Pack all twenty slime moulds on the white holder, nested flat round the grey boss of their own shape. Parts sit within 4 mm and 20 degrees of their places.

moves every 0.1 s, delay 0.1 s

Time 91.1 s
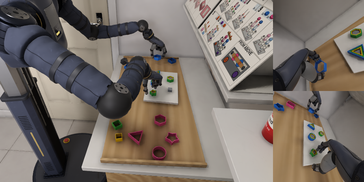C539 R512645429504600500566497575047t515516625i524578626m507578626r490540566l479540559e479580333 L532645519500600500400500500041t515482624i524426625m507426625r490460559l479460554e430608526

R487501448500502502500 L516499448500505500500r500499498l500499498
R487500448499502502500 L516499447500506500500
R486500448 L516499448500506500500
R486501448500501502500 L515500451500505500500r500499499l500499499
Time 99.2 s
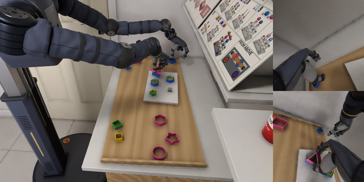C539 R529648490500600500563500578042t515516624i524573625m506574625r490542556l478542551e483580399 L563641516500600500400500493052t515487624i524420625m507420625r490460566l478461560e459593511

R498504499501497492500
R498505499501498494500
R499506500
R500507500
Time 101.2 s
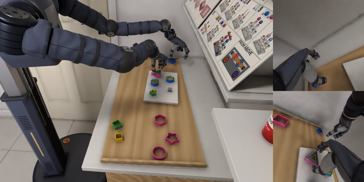C539 R527646486508600501562494578056t515511624i524582625m506582626r491541559l478540553e486580390 L562641512500600500400500495074t515498624i524409625m507409625r490460566l478461560e458595511

R483496459500505501500l500499503 L489501466500508500500
R480500453500507501500l500500502 L487501460500510500500
R479500451500508502500r500500502 L485501455500511500500
R479500451500509502500l500500502e497506453 L484502451499513500500
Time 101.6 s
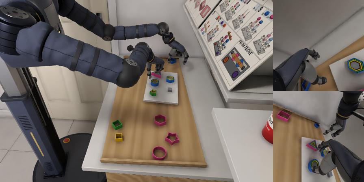C539 R520645469507600501568494573056t515511624i523583625m506583626r490541565l478540556e487583374 L557642497500600501400500507074t515498624i524409625m507409625r490460566l478461560e455600509

R479501452500510501500e494505455 L484502450499515501500
R479501452499510501500l500500502e491505457 L484502450500516501500
R479501451499510502500l501499502e488504458 L484501449500516500500
R479501451500510502500e486503458 L484501449499516500500e499504493
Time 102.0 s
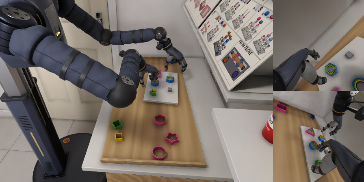C539 R509645444506600501580495560056t515511624i523583625m506583626r491540566l478539559e483586349 L549643472500600500406500533074t515498624i524409625m507409625r490460566l478461560e451606503

R479502451500511502500e484502459 L484501449499517500500e503498498
R479502451499511502500 L484501450500518500500e504498495
R479501451499511502500 L484502451500518500500e504500488
R479501451500510502500 L484502450499517500500e505501484
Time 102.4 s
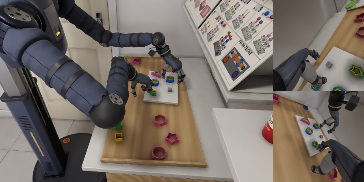C539 R500645423504600500589496546056t515511624i523583625m506583626r491540566l479539560e475586330 L542644450500600501418500557074t515498624i524409625m507409625r490460566l478461560e453606500

R479501451500510502500 L484501449499517500500
R479501451499510501500 L483501449500516500500
R480501452499510501500 L484501450500516500500
R480501452500509502500 L484501450499515500500
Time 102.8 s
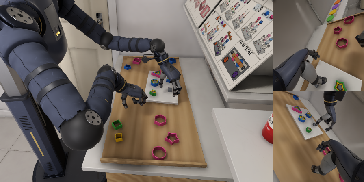C539 R491645401502600500595498532056t515511624i523583625m506583626r491540566l479539560e462582313 L534644427500600500435500576074t515498624i524409625m507409625r490460566l478461560e455606491

R480500453500509501500e469479465 L484501451499514500500
R481500456500508501500e470476470 L484501453500513500500e509493478
R482501460500506501500e471477474 L486501457500511500500e514486485
R485503466499505501500 L489503465500508500500e515484491
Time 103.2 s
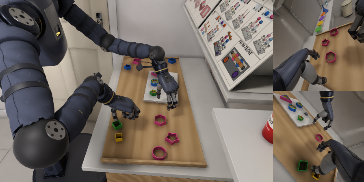C539 R483645383501600500598499521056t515511624i523583625m506583626r491540566l479539560e451575302 L528645408500600500450500587074t515498624i524409625m507409625r490460566l478461560e458604483

R488506472499504501500 L491506472499506500500e512486492
R492510481500503501500 L494510481499505500500e509489494
R496511489500502500500 L496511489500503500500e506493496
R498508495500501500500 L498507496e503497498
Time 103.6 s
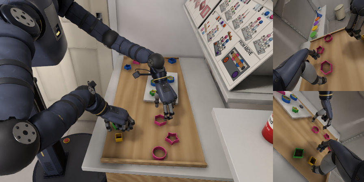C539 R478649372500600500599500515056t515511624i523583625m506583626r491540566l479539560e441568295 L524649396500600501458500591074t515498624i524409625m507409625r490460566l478461560e464597478

L500502499499501500500
hold
hold
L500509500t500495500i500504500m500504500e501499500
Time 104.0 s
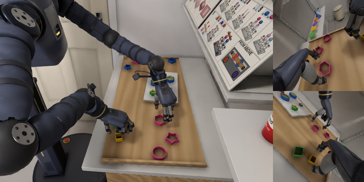C539 R478650372500600500599500515056t515511624i523583625m506583626r491540566l479539560e441568295 L524649396500600500459500591074t515498624i524409625m507409625r490460566l478461560e464597478

L500519500t500494500i500505500m500505500e502497500
L500520500t500494500i500505500m500505500e503497499
L499517501t500495500i500505500m500505500e502498499
L499510501t500495500i500505500m500505500e502498499
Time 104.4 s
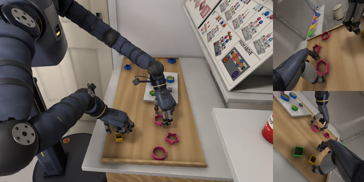C539 R478650372500600500599500515056t515511624i523583625m506583626r491540566l479539560e441568295 L524657396500600500459500591063t515492624i524414625m507414625r490460566l478461560e465596478

Lt500495500i500505500m500505500
Lt500496500i500505500m500505500
Lt500496500i500505500m500505500
Lt500496500i500505500m500505500
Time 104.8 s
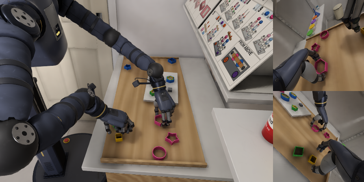C539 R478650372500600500599500515056t515511624i523583625m506583626r491540566l479539560e441568295 L524658396500600500459500591050t515486624i524421625m507421626r490460566l478461560e465595478

Lt500501500i500501500m500505500
Lt500496500i500501500m500501499
L500498500t500491499i499503500m499502499r500500498l501500498
L500490500t501486498i499505499m499504498r500500497e505493505
L501480501500499500500t501488499l501500497e509488510
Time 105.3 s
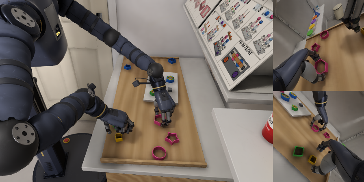C539 R478650372500600500599500515056t515511624i523583625m506583626r491540566l479539560e441568295 L524658396500600500459500591049t515486624i524422626m507422625r490459565l479461559e465595478

L502474506500498500500t501488499i500507499m500507499r500500497e507491513
L503472513500497501500r500500497l501500497
L507480528500492501500
L511490541500488500500m500506499r500500497l500500498
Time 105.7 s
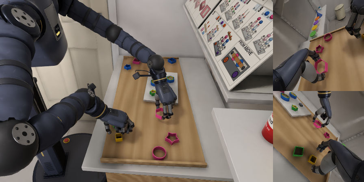C539 R478650372500600500599500515056t515511624i523583625m506583626r491540566l479539560e441568295 L525648399500600500456500590047t515485624i524423625m506423625r490460561l479461556e468591484

L513497549500484500500l500500498
L514499552500482500500
L514501552500480500500t500488498r500499498l500499498
L514500551500479500500
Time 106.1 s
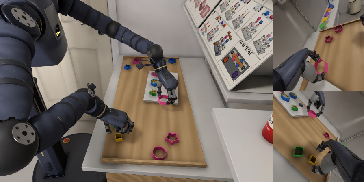C539 R478650372500600500599500515056t515511624i523583625m506583626r491540566l479539560e441568295 L530645419500600500437500577047t515485624i524423625m506423625r490460559l479461553e465592500

L514501551500478501500
L515500551501478501500r499499499l500499499e491498524
L514500551501479500500e491497522
L514500550500480500500e490498519
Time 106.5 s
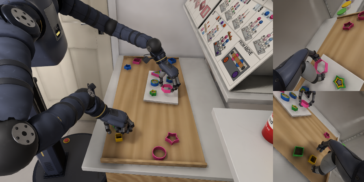C539 R478650372500600500599500515056t515511624i523583625m506583626r491540566l479539560e441568295 L537645442499600500415500552047t515485624i524423625m506423625r490459557l479459552e460593512

L513500547500482500500t501488499r500499499l500499499
L512501543501485500500
L510502537501488500500
L509503531500490500500
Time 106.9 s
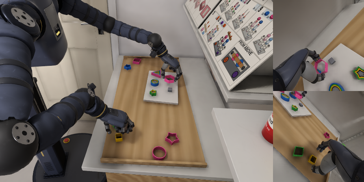C539 R478650372500600500599500515056t515511624i523583625m506583626r491540566l479539560e441568295 L544645465500600500403500524047t515485624i524423625m506423625r490458556l478458551e455592520

L506505522500493500500
L504507515501496500500
L502505507501498500500
L500502502
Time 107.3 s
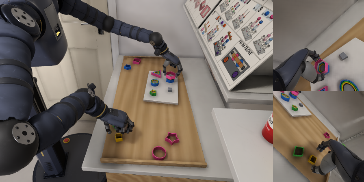C539 R478650372500600500599500515056t515511624i523583625m506583626r491540566l479539560e441568295 L546648474499600500401499515047t515485624i524423625m506423625r490458556l478458551e454592521

hold
hold
L500502499499499500500
L500504499498498500500
L499504499
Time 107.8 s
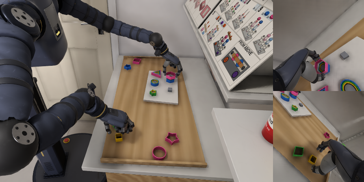C539 R478650372500600500599500515056t515511624i523583625m506583626r491540566l479539560e441568295 L546648474499600499401499514047t515485624i524423625m506423625r490458556l478458551e454593521

L500504500
L500506500
L500508500
L500509500
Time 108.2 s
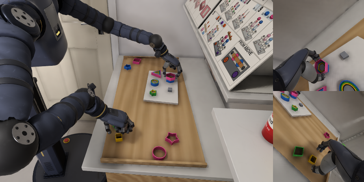C539 R478650372500600500599500515056t515511624i523583625m506583626r491540566l479539560e441568295 L546651474499600499401500513047t515485624i524423625m506423625r490458556l478458551e454594520

L500508500
L499506499
L499504500
L500502500
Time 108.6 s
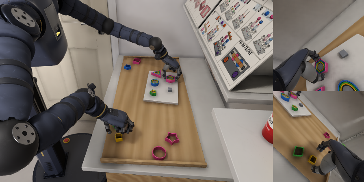C539 R478650372500600500599500515056t515511624i523583625m506583626r491540566l479539560e441568295 L546654474499600498401500513047t515485624i524423625m506423625r490458556l478458551e454595519

L500501500
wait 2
Lt501494500i499503500m500503500
L500500500t500501500i500501500m500501500
Lt500501500i500499500m500499500
L500498500t500502500i500497500m500497500
L500492500t500503500i500496500m500496500
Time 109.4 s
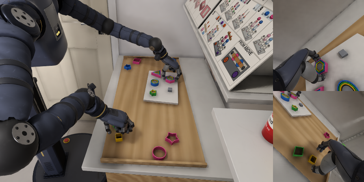C539 R478650372500600500599500515056t515511624i523583625m506583626r491540566l479539560e441568295 L546654474499600499401500513051t515487624i524422625m506421626r490458556l478458551e454595519

L500484501t500504500i500495500m500495500r500501502l500501501
L500479500t500502500r500503503l501502505
L500479500r500501506l500501504e504490507
L500487500r500501504l501502504
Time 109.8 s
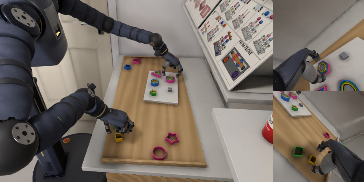C539 R478650372500600500599500515056t515511624i523583625m506583626r491540566l479539560e441568295 L546647474500600498401500513059t515490625i524417625m506417626r490460558l478460553e454593521

Lr500500503l500501504
Lr500500502l501501504
Lr500500502
L500499500r500500502
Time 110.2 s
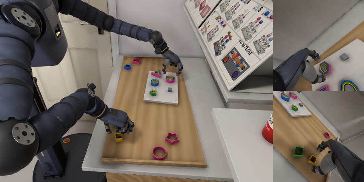C539 R478650372500600500599500515056t515511624i523583625m506583626r491540566l479539560e441568295 L546645474499600499401500513059t515490624i524417625m506417626r490460563l479461558e454591522

Lr500500502l500500501e497509494
Lr500500502e494517489
L500501499e493520486
Le493519484
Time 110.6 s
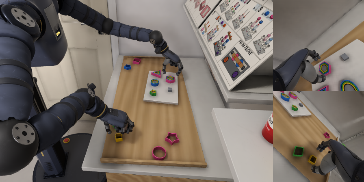C539 R478650372500600500599500515056t515511624i523583625m506583626r491540566l479539560e441568295 L546645474499600498401500513059t515490624i524417625m506417626r490460565l479461560e452597518

Le493518483
Le493517482
Le494516482
hold
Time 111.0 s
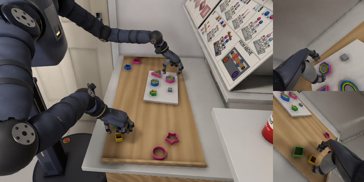C539 R478650372500600500599500515056t515511624i523583625m506583626r491540566l479539560e441568295 L546645474499600498401500513059t515490624i524417625m506417626r490460566l479461560e450603512

hold
L500500501
hold
hold
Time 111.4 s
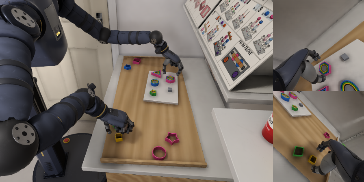C539 R478650372500600500599500515056t515511624i523583625m506583626r491540566l479539560e441568295 L546645474499600499401500513059t515490624i524417625m506417626r490460566l479461560e449605510

R500509500t500505501i500495500m500495500 L491500505500498500500
R500518500 L483499510500495500500
R499520500t500505500i500495500m500495500 L476500515500493500500
R500517501t500504500i500495500m500494500 L471500519500491500500
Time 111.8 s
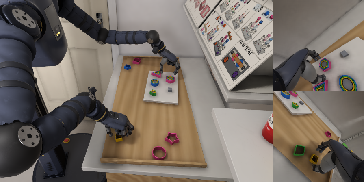C539 R478656372500600500599500515047t515516625i523578625m506578626r491540566l479539560e442571296 L539645478500600499400500507059t515490625i524417625m506417626r490460566l479461560e443608514

R500510501t500504500i500495500m500494500 L466500523500487501500
Rt500504500i500495500m500494500 L462500525501484501500
Rt500505500i500495500m500494500 L458501526501482500500
Rt500505500i500495500m500494500 L456500527500481500500
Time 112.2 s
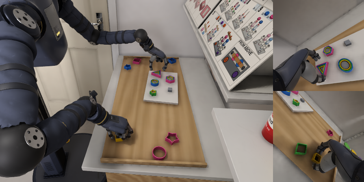C539 R478659372500600500599500515037t515520625i523573625m506572626r491540566l479539560e442573297 L525645487500600499401500487059t515490625i524417625m506417626r490460566l479461560e432611520

Rt500505500i500495500m500494500 L456500528500480501500
Rt500505500i500495500m500494500 L456501529501479501500
Rt500505500i500495500m500494500 L457501528501480501500
Rt500501500i500495500m500499500 L457500527500481501500
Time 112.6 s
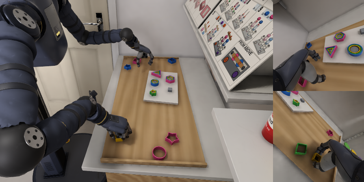C539 R478658372500600500599500515025t515525625i524566626m506565626r491540566l479539560e442573297 L503645501501600499411500454059t515490625i524417625m506417626r490460566l479461560e410614527

Rt500504499i500499500m500498499 L459500526500482501500
R499499499t500509498i500498499m500496498r499500499l500501499 L463502524501485501500
R499491499t501514496i499496498m500494497r499500497l500500497 L469504520501488501500
R501481501t501514496i499494498m500493497l501500497 L475506516500491501500
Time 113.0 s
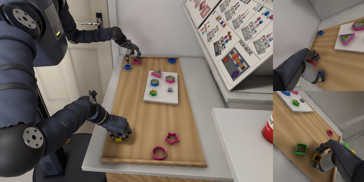C539 R478657372500600500599500515024t515526625i524565625m507564626r490540565l479539558e442572296 L487646512500600500424500435059t515490625i524417625m506417626r490460566l479461560e396613530

R504474504r500500497l501500497 L483510512500494501500
R507473509500501500500t500512497r500500497l501501497 L490512507501496500500
R517480521500502500500 L496508503501498500500
R526490532500503500500r500500497l500500498e533520523
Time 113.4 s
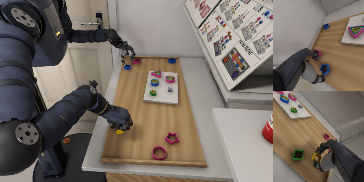C539 R482646377500600500599499514023t515526624i523565625m507564626r490540561l479540555e445571297 L482649515501600500429501430059t515490625i524417625m506417626r490460566l479461560e390612530

R532496537499504500500r500501497l500500498
R533499540499504500500
R533500541500504500500
R532500540500504500500t501512497r500501498l500501498
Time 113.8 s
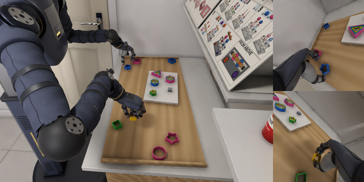C539 R496645394500600500600500507023t515526624i523565625m507564626r490541558l479540553e462582312 L482650516500600500429500430059t515490625i524417625m506417626r490460566l479461560e390612530

R532499540500505500500e531514542
R533499540500505500500e529511543
R533500540500505499500r500501499l500501499e525509544
R533500540500505499500
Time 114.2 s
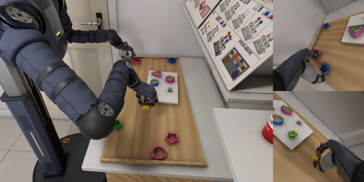C539 R509645409500600499600500501023t516526624i523565625m507564626r490542556l478541551e472587327 L482650515500600500429500430059t515490625i524417625m506417626r490460566l479461560e390612530

R533499540500505499500
R532499540500505500500
R532500540501505500500
R533500540501505499500e513497547
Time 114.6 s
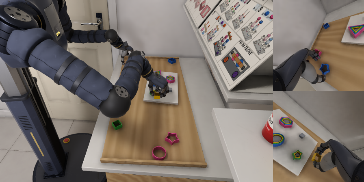C539 R524645427499600499600501493023t516526624i523565625m507564626r490542556l478542551e480590348 L482649515500600500429500430059t515490625i524417625m506417626r490460566l479461560e390612530

R530500537500504499500
R527499533500503499500
R523502528500502499500
R520504522500502499500
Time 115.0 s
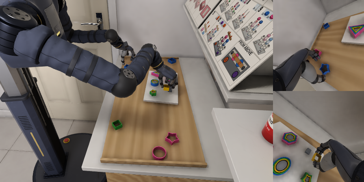C539 R538646445499600499599501487023t516526624i523565625m507564626r490542556l478542551e485588372 L482650516500600500429500430059t515490625i524417625m506417626r490460566l479461560e390613530

R514508515
R508510509501501499500
R503507504
hold
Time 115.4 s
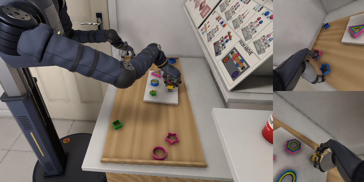C539 R542649450500600500599500485023t516526624i523565625m507564626r490542556l478542551e484588380 L482650516500600500429500430059t515490625i524417625m506417626r490460566l479461560e390612530

hold
R500500499
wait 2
R500500499
hold
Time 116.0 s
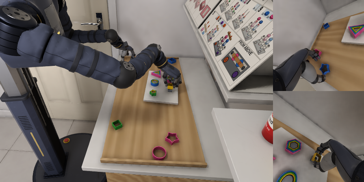C539 R542649450500600500599500485023t516526624i523565625m507564626r490542556l478542551e484588380 L482650515500600500429500430059t515490625i524417625m506417626r490460566l479461560e390612530

hold
hold
R500502500501498500500
R500504500501496499500
R500505500
